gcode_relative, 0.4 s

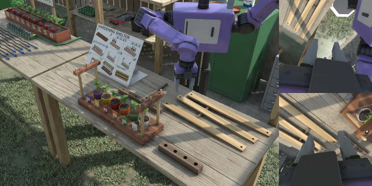R 592 -95 265, -2 -1 -100, 26 -97 0, 58. L 311 99 563, 0 0 -100, -99 17 0, 36. Base. Camera 1683 -158 1008, -81 -10 -58, -12 99 -1

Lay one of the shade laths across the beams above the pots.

T1 G91 G1 X-26.9 Y68.5 Z-16.5 A-0.2 B0.6 C23.1 S58.0
